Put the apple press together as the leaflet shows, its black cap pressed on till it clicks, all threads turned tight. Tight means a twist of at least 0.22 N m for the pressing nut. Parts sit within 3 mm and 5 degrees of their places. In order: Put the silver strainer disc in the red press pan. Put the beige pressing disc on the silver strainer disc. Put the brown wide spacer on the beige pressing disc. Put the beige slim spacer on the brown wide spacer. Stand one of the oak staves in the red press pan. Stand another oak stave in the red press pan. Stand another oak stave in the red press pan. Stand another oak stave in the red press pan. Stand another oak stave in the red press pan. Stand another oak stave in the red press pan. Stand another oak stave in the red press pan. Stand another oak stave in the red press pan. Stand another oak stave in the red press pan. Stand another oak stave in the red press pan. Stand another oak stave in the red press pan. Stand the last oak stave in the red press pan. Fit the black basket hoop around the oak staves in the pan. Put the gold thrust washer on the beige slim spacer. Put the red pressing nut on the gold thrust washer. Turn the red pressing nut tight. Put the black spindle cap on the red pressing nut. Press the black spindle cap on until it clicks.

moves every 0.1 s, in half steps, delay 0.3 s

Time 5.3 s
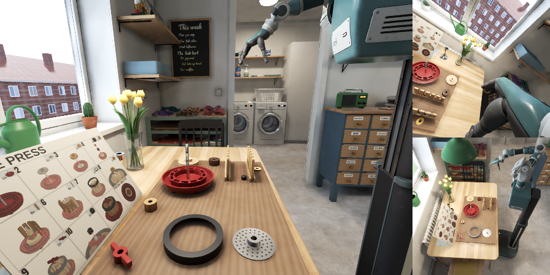C514 R554471495501600500405500532096t515488623i521606624m504606625r487607622l472604602e656405471

Ri502500500m502500500r501448487l503463506
Rr502437457l507439486
Ri502500500r502456447l507444457
Rr502484459l505472452
Rr501498486l501496470
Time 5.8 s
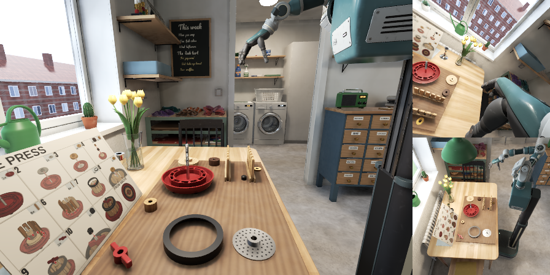C514 R554471495501600500405500532096t515488623i522605624m505606625r488584622l473593607e655405471

Rr500500498l500501493
Rr500500498l500500498
R498502498r500501496l500500498
R497506495500498498500l500500498
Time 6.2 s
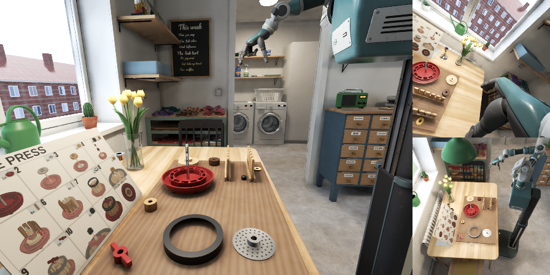C514 R554471495501600500405500532096t515488623i524605624m506606625r490540569l479539562e655405471

R495512495498496498500r500500498
R491520494498494498500e492520523
R489526492497492495500e489526529
R486532489497490493500e484528534
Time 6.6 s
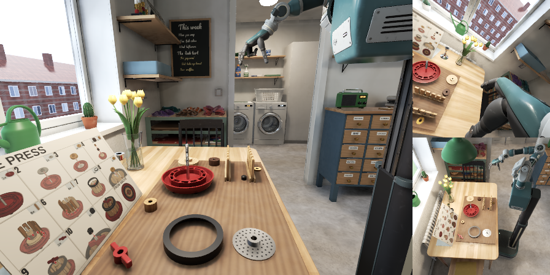C514 R554472495501600500405501531096t515488623i524605624m506606625r490540566l479539560e655405472

R484540487497488493500e480532537
R480548485497486493500e477538543
R479554480495486493500e470546546
R478560476495484491500e468552547
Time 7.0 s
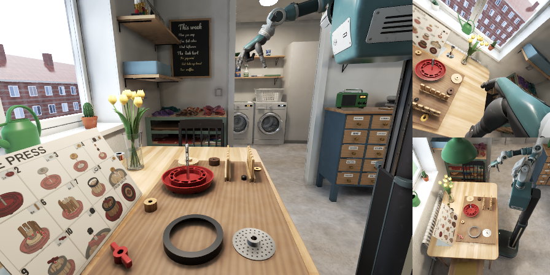C514 R551478494505600498403505524096t515488623i524605624m506606625r490540566l479539560e652409477

R476564472495480491500e464558547
R475568467495478491500e460562546
R474574461493478491500e454570545
R473578455493478491500e455574541
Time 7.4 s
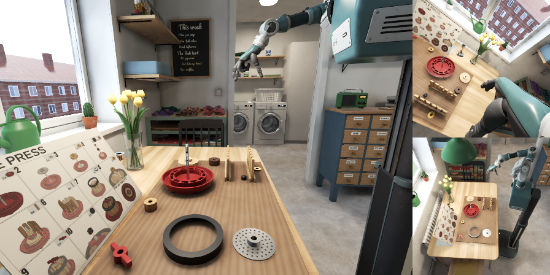C514 R546492489512599495401513510096t515488623i524605624m506606625r490540566l479539560e644421489

R474580447493476493500e452582535
R474582439495476493500
R473582433495476493500
R474582425493474495500
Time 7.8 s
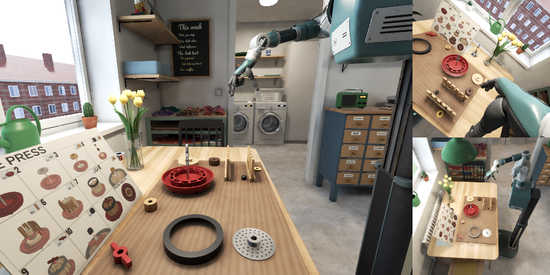C514 R542507482519598493402519495096t515488623i524605624m506606625r490540566l479539560e636433497

R475580417493474495500
R477578409492474497500
R478574403492474499500
R481570397494474499500e445602477
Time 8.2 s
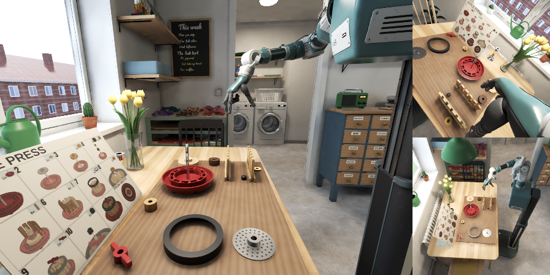C514 R536525467525596492406523476096t515488623i524605624m506606625r490540566l479539560e624454502

R482564391494474499500e447608465
R485558386492476501500e451604455
R487550382491478503500e454596448
R488542378493478503500e457592440
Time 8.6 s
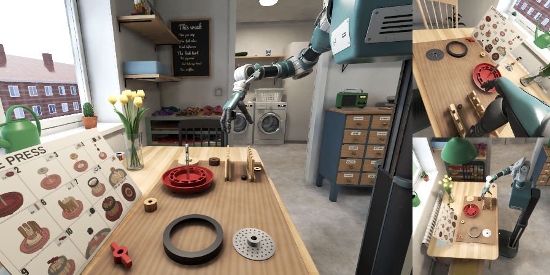C514 R531541446529595493413523456096t515488623i524605624m506606625r490540566l479539560e611477499

R490534377493480503500e459588432
R492526379493480505500e463580429
R493518381493482505500e468572426
R495510384493484505500e470564422
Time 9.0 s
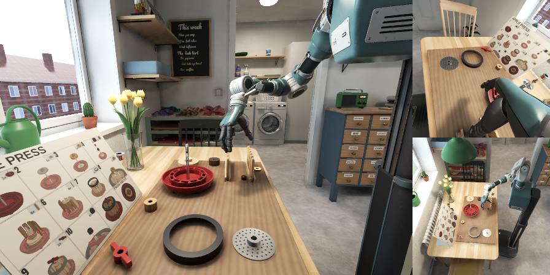C514 R528553418530595492423519440096t515488623i524605624m506606625r490540566l479539560e598504484

R499502386493486507500e475556421
R500496392493486507500e479548421
R498492400493488507500e481542422
R499488407493490505500e482536426
